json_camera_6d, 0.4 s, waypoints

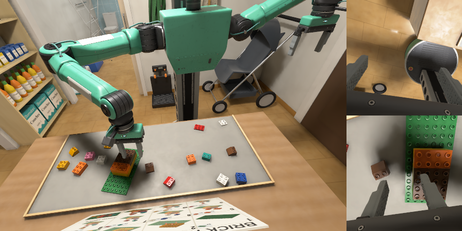R -150 141 581, 7 84 54, -100 6 4, 50. L 530 -262 637, 7 76 65, -98 16 -9, 110. Base. Camera 567, -7 -76 -65
{"right": {"position": [-0.150, 0.141, 0.581], "rotation": [0.000, 0.546, -0.838, -0.997, 0.060, 0.039], "gripper": 0.050}, "left": {"position": [0.530, -0.262, 0.637], "rotation": [0.172, 0.629, -0.758, -0.983, 0.161, -0.090], "gripper": 0.110}, "base": [0.000, 0.000, 0.000]}

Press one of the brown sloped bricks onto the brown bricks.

{"right": {"position": [-0.098, 0.164, 0.586], "rotation": [0.205, 0.614, -0.762, -0.976, 0.189, -0.110], "gripper": 0.050}, "left": {"position": [0.531, -0.261, 0.637], "rotation": [0.172, 0.630, -0.757, -0.983, 0.160, -0.090], "gripper": 0.110}, "base": [0.000, 0.000, 0.000]}
